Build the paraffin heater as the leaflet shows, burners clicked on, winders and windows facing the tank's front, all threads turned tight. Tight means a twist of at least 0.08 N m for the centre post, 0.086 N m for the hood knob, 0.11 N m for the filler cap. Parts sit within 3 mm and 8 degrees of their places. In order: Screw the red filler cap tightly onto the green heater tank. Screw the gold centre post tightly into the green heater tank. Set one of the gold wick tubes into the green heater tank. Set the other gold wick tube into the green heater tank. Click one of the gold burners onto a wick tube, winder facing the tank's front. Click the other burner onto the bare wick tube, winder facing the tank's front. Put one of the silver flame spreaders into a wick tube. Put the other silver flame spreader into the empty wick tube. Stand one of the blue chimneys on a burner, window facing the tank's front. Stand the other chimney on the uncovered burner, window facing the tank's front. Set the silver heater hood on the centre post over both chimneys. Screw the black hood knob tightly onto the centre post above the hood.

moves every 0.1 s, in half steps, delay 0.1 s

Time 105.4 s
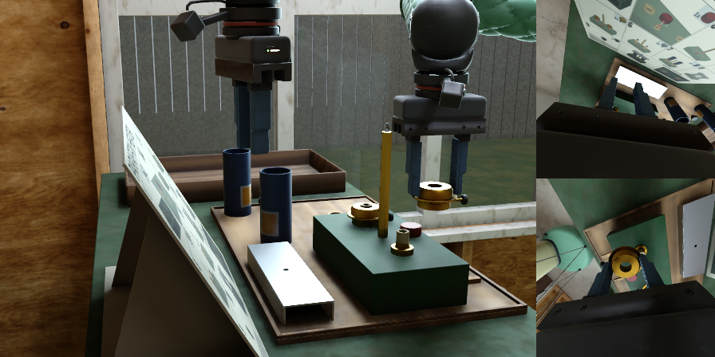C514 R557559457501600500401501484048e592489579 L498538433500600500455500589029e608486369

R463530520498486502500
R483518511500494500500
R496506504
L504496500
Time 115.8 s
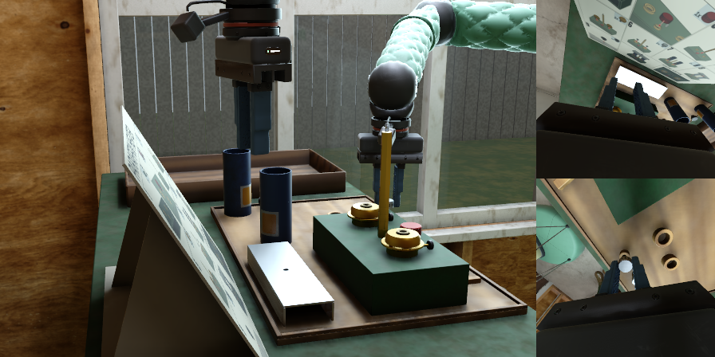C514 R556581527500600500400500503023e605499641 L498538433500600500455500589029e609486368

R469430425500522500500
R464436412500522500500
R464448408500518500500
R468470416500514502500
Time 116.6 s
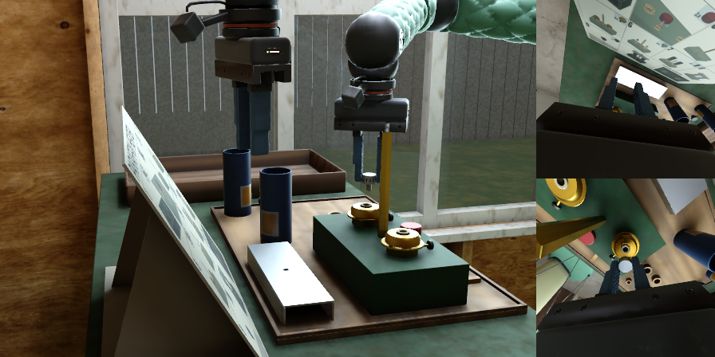C514 R542564495500600500403500526023e595491610 L498538433500600501455500589029e608486368

R502508498500500500500
R502504500
hold
R502498502
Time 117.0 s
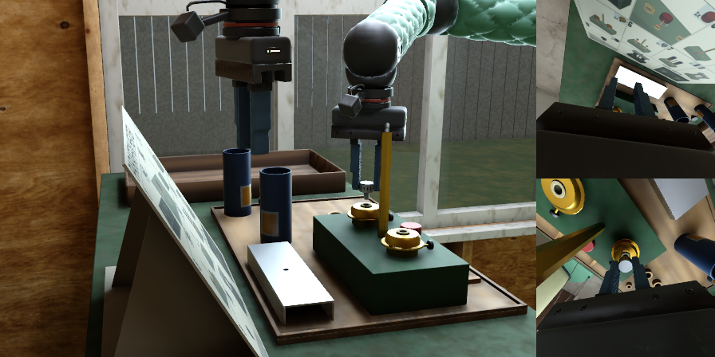C514 R541566493500600500404500526023e594493608 L498538433500600500455500589029e609486368

hold
hold
hold
R504498502
R504500502
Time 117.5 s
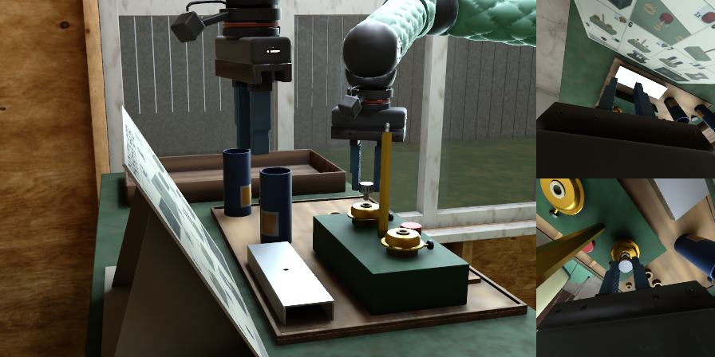C514 R541567493500600500404500526023e594493608 L498538433500600500455500589029e609486368

R504502502498500500500
R502506502
R502508504
R504508502
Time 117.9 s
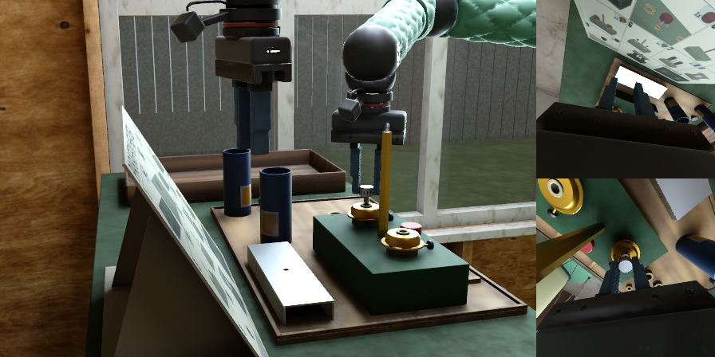C514 R541568494500600499404500526023e594494609 L498538433500600500455500589029e609486368

R504508502
R502508500
R502508500
R504506502
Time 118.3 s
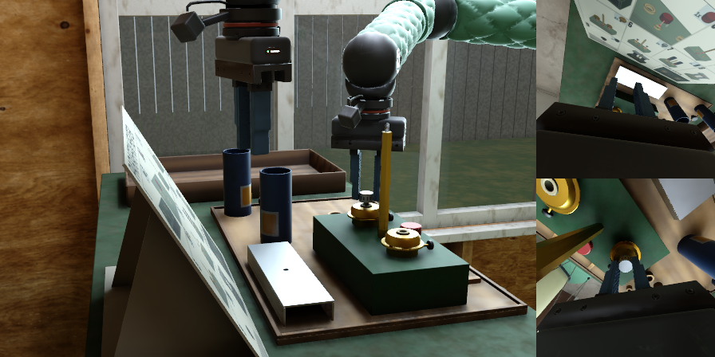C514 R542571494500600499404500526023e594495609 L498538433500600500455500589029e609486368

R504504502
hold
R502498500
hold
hold
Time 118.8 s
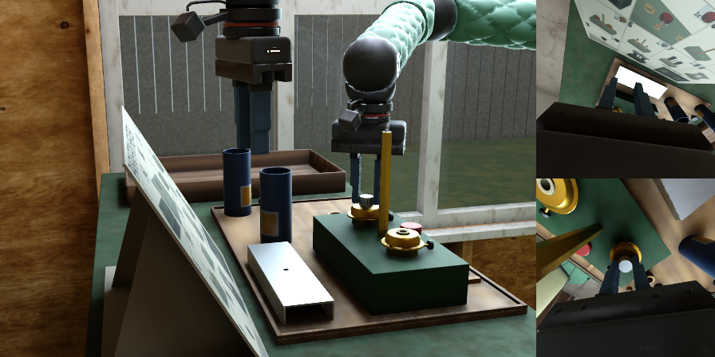C514 R542572494500600499404500526023e594496609 L498538433500600500455500589029e609486368

R502498502500500500515
hold
hold
hold
hold
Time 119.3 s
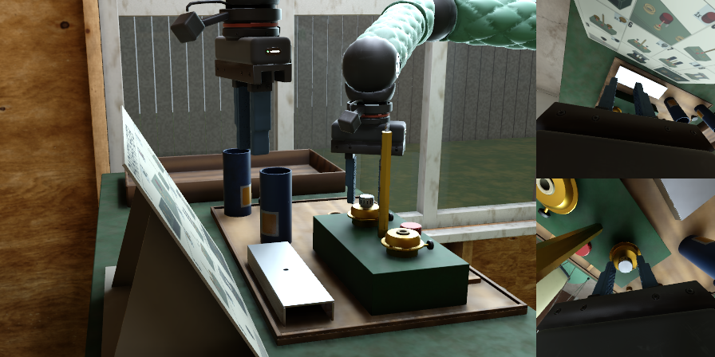C514 R542572494500600499404500526038e594496608 L498538433500600500455500589029e609486368

R504492502
R504488502
R504476504e498494490
R504464510
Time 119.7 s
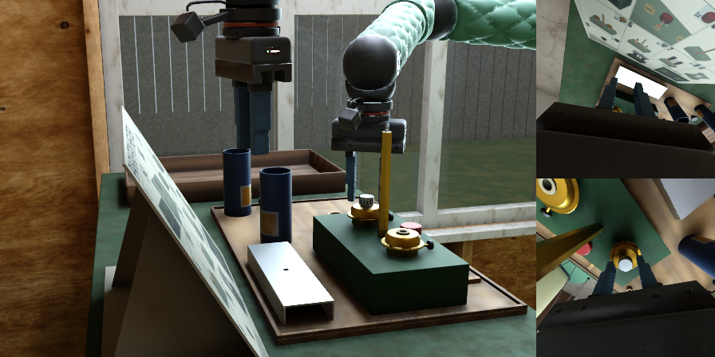C514 R542571494500600499404500526038e594496609 L498538433500600500455500589029e609486368

R509466528500498500500
R516480551500494500500
R521502575500492500500
R524524595500490500500
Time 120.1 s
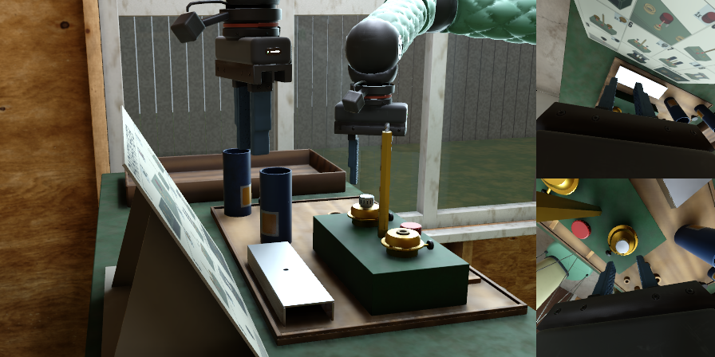C514 R544566502500600499403500524038e596492615 L498538433500600501455500589029e608486368

R525538605500490500500
R527540605500490500500
R527542605502490500500e530522577
R525544601502490500500
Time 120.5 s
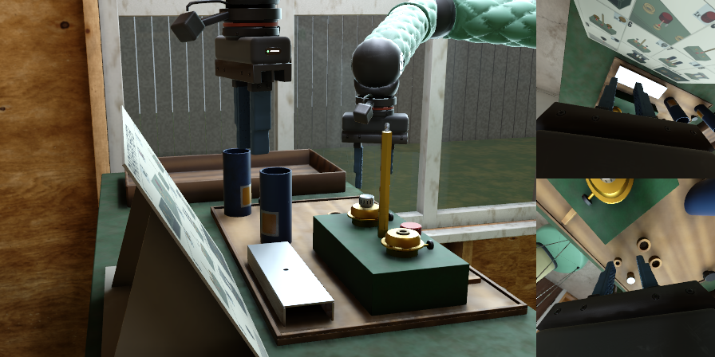C514 R549574524499600499401500516038e602495635 L498538433500600500455500589029e609486368

R520538587502490500500
R515530571500492500500
R512520545
R507508522
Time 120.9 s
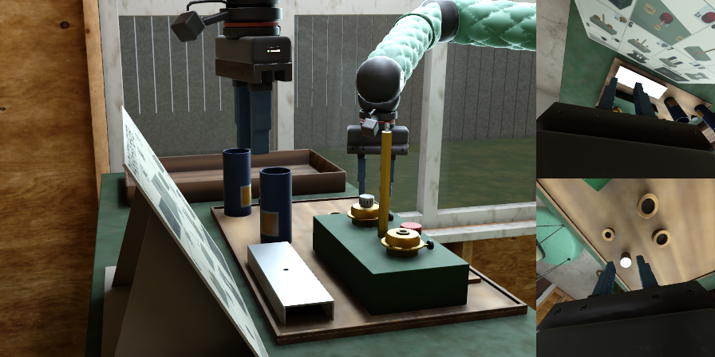C514 R553583542499600500400499510038e610499651 L498538433500600500455500589029e609486368

R504500508
hold
hold
hold
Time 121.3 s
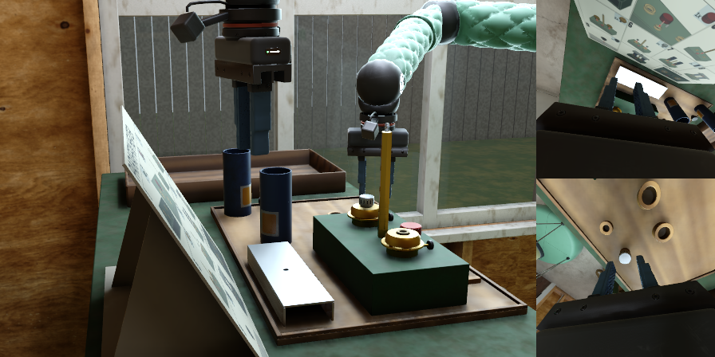C514 R553584543499600500400499510038e611500653 L498538433500600501455500589029e609486368

R502502502
R502510502500498500500
R502524502
R502534500
R502526500502500500500
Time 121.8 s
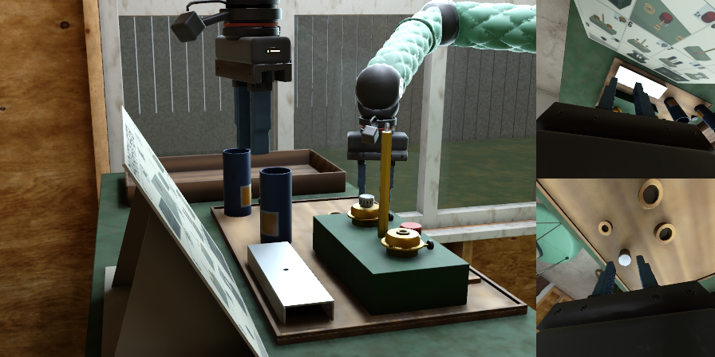C514 R553587544500600500400500509038e611502653 L498538433500600500455500589029e609486368

R502514502
R502504502500500500500
hold
hold
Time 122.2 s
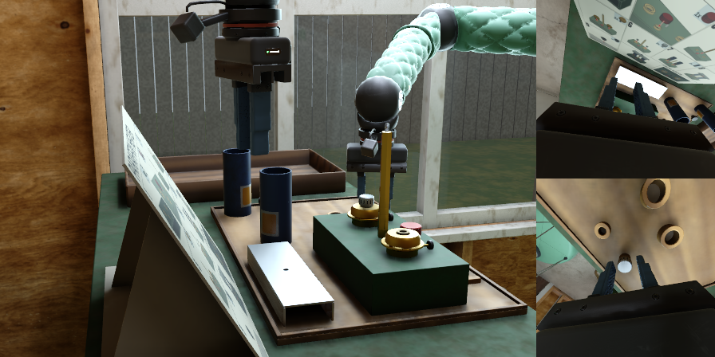C514 R553591543500600501400500509038e610504652 L498538433500600500455500589029e609486368

R502496502500500500480
hold
hold
hold
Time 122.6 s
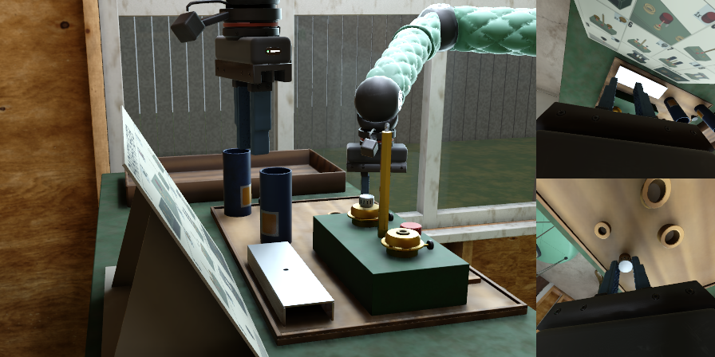C514 R553591543500600501400500509023e610504652 L498538433500600500455500589029e609486368

hold
R502496500500500500494
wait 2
R502494502
R502486502
R504472500
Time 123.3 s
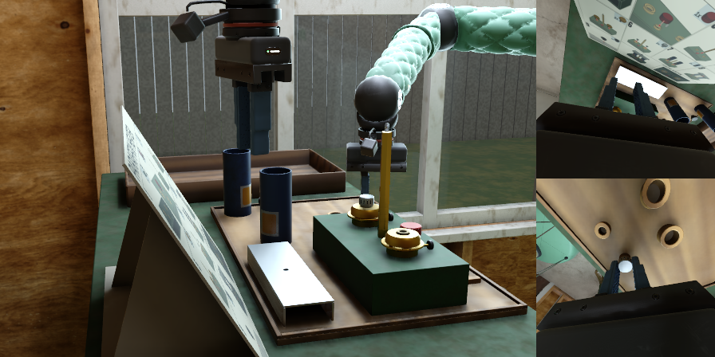C514 R553591543500600501400500509023e610504652 L498538433500600500455500589029e609486368

R504456494e496480492
R507440482
R512428466500498500500
R516424447
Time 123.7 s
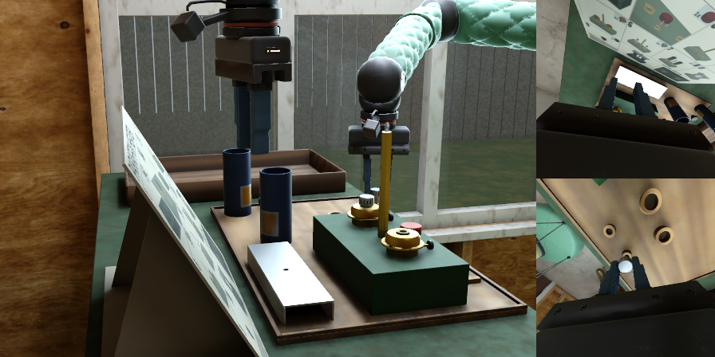C514 R554580540500600501400500508023e610498651 L498538433500600500455500589029e609486368

R519424427500496500500
R520424417500496500500
R522428413500496500500e471470431
R520436409500494500500e470472421
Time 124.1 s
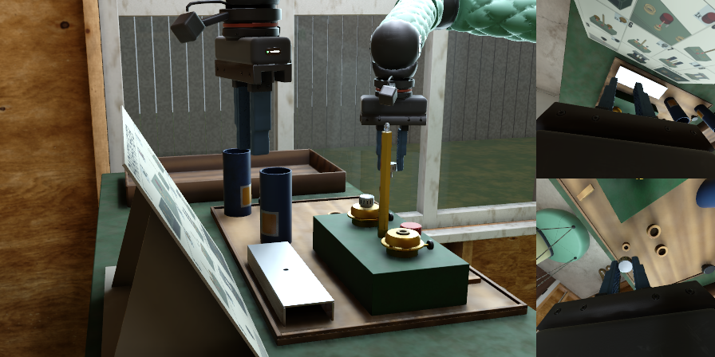C514 R557564524500600501400500506023e606490641 L498538433500600501455500589029e609486368

R518444403498492500500e468480412
R513460398498490500500e466492402
R509472392500486500500
R507482388500484500500
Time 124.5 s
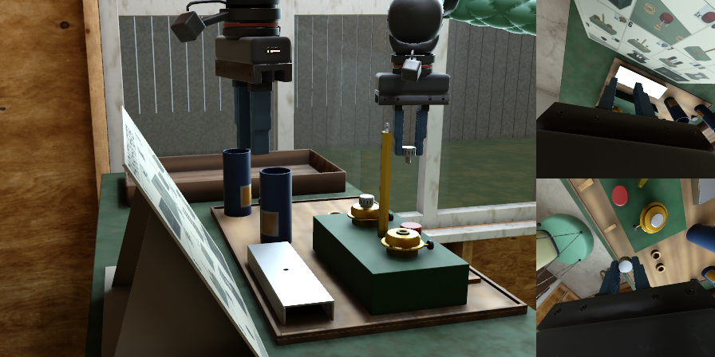C514 R560554502500600501400500499023e600483624 L498538433500600500455500589029e609486368

R507486384498484502500
R505486388498484502500
R505486390500484500500
R503490394500484500500
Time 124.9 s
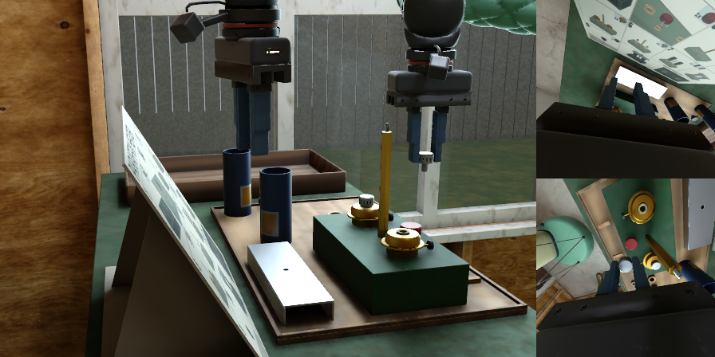C514 R561551476500600501401500486023e594483601 L498538433500600500455500589029e608486368

R498498408498486502500
R483516437498488502500
R469536469500492502500
R462548498498496500500
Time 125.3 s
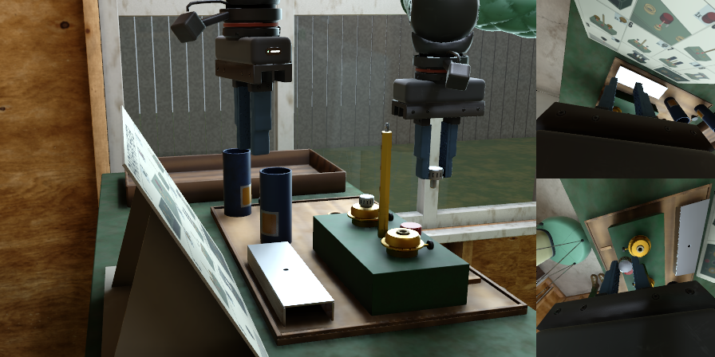C514 R558554458500600501403500476023e593486581 L498538433500600501455500589029e608486369

R463552514498498500500
R471544517e495536488
R486528509500498502500e497522484
R496514504
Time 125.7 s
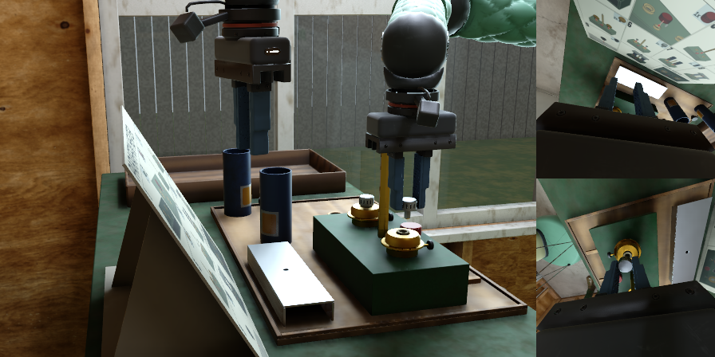C514 R550565460500600500403501475023e591493579 L498538433500600500455500589029e608486369

R502508502
R502502502
hold
hold
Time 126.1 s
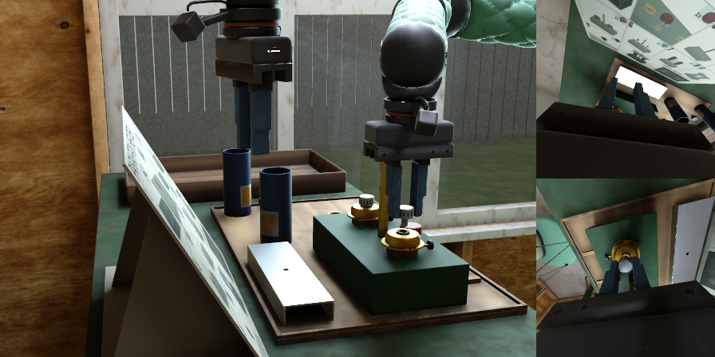C514 R550567460500600500403500474023e591494579 L498538433500600500455500589029e609486368

R504496502
hold
hold
hold
R502498502
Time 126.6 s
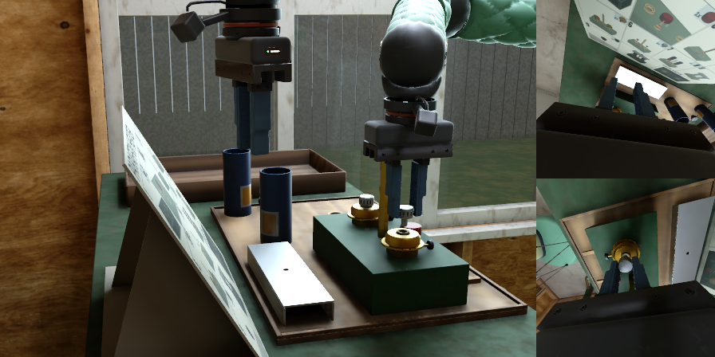C514 R550567460500600500403500474023e591494579 L498538433500600500455500589029e608486368

R502500502
R502502504
R502504504
R502504502
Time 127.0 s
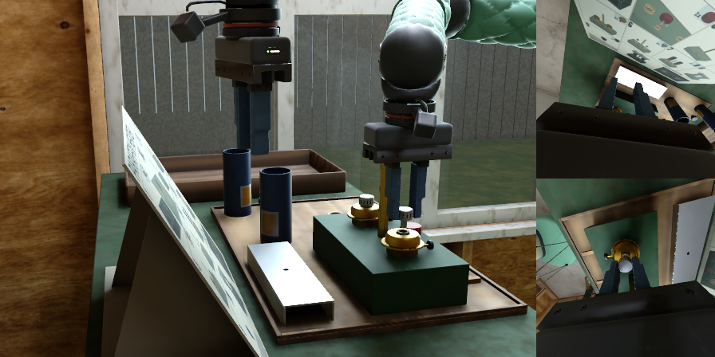C514 R550568461500600500403500474023e591494580 L498538433500600500455500589029e608486368

R504506502
R504508502
R502508502
R502508500
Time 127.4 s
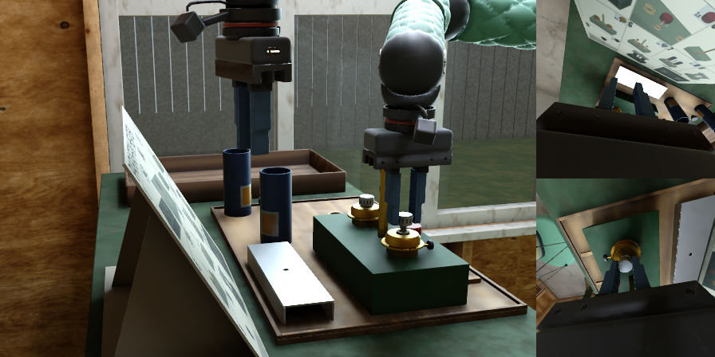C514 R550570461500600500403500474023e591495580 L498538433500600500455500589029e608486368

R504508500
R504506502
R502504502
hold
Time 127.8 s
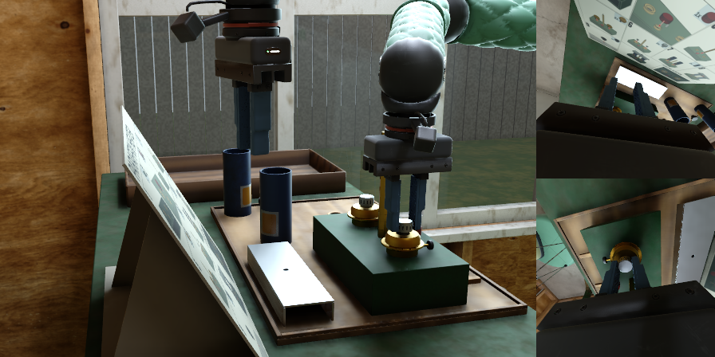C514 R550572461500600500403500474023e591497579 L498538433500600500455500589029e608486368

hold
R502498502500500500515
hold
hold
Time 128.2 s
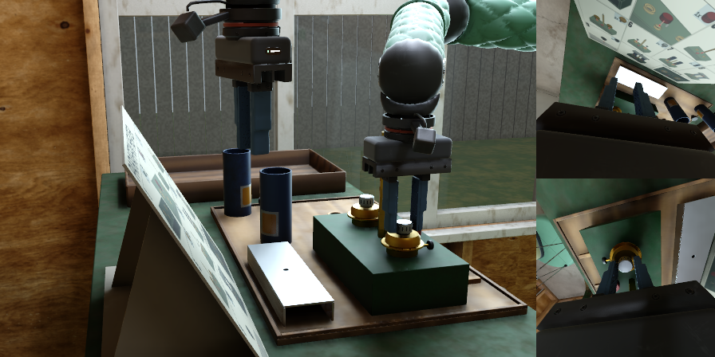C514 R550572461500600500403500474037e591497579 L498538433500600500455500589029e608486368

hold
hold
R504492502
R504486502
R504470500
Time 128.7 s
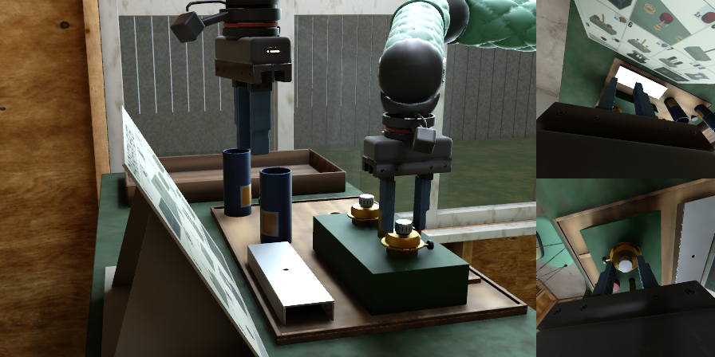C514 R550572461500600500403500474038e591497579 L498538433500600500455500589029e608486368

R506452498
R512428495
R518410491
R525398483
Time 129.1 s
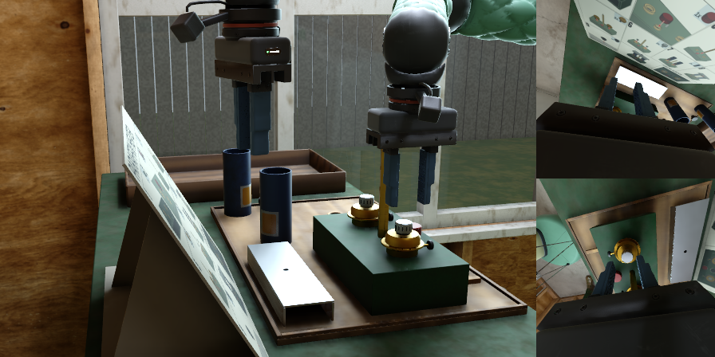C514 R551560460500600500403500474038e592492580 L498538433500600500455500589029e608486368

R531394479
R529396485500502500500
R516410499500504500532
R495432526500510500500
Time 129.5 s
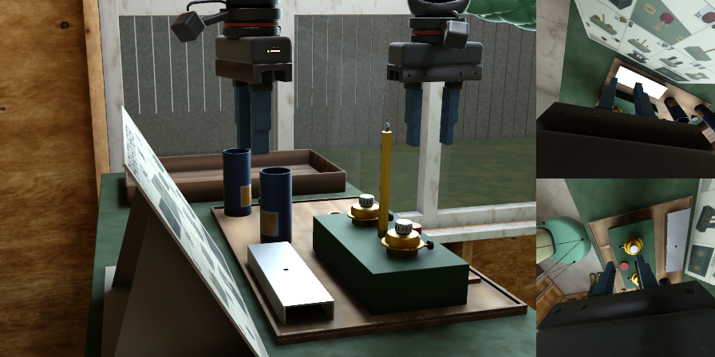C514 R557538456500600500403500475038e594480577 L498538433500600501455500589029e608486368

R474460553500514500500
R455482576500518500500
R442496591500522500500
R438502597500524500500
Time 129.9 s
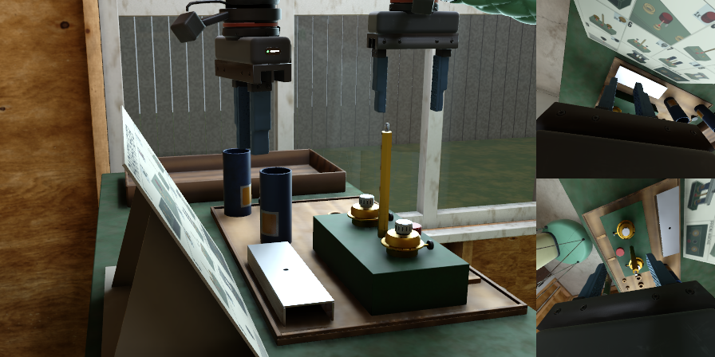C514 R549531469500600500401500487070e595475585 L498538433500600500455500589029e608486369

R438502595500522500500
R435502597500524500500
R437504597500524500500e502514542
R437504597500522500500
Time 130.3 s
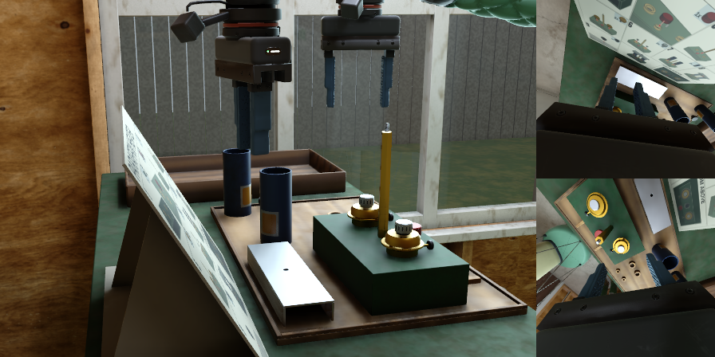C514 R534532490500600500400500505070e596477600 L498538433500600500455500589029e609486368

R437502597500522502500
R438502595500522502500
R435502599500524500500
R435504597500522500500
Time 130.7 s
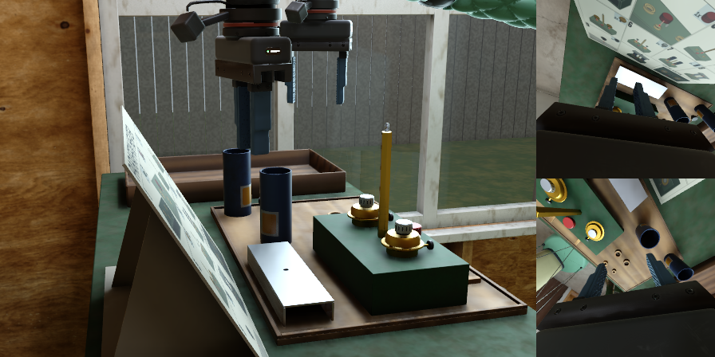C514 R520534511500600500403500522070e598478611 L498538433500600500455500589029e609486368

R438506595500522502500
R438510595500522502500
R440518591500522500500
R442534583502520500500
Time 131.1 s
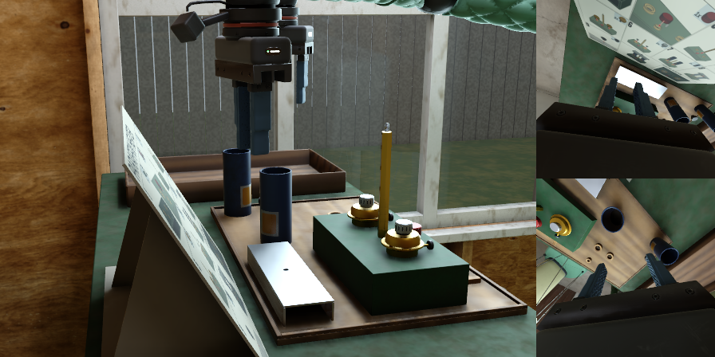C514 R505536532500600499408500539070e599481619 L498538433500600500455500589029e609486368

R445550574502518502500
R445566570500518502500
R451568562500516502500
R459560554500514502500
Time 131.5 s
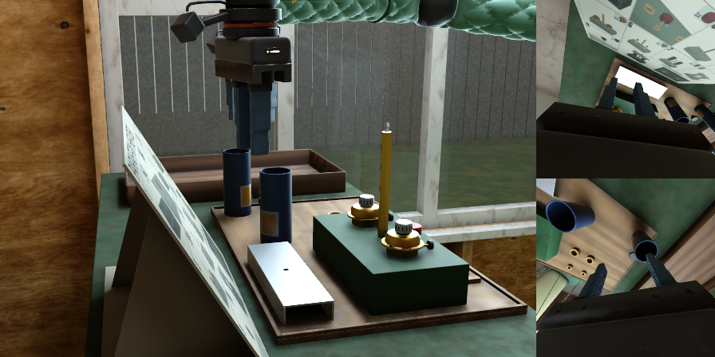C514 R492549548500600500414500552070e598489621 L498538433500600500455500589029e609486368

R470544541500510502500
R483526525500506502500
R493510512
hold
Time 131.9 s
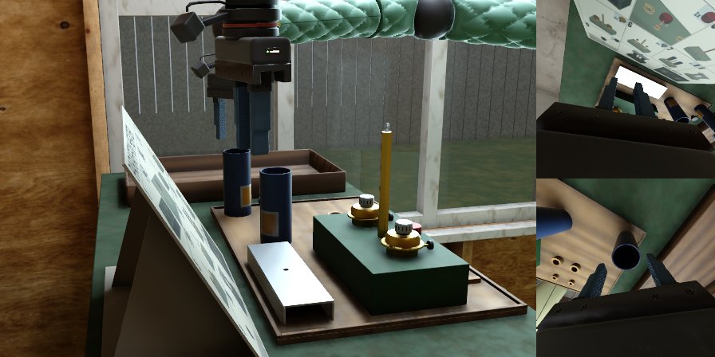C514 R486558556499600500418500557070e597495621 L498538433500600500455500589029e609486368

hold
hold
R504502502500502500500
R504508502
R502522502500500498500
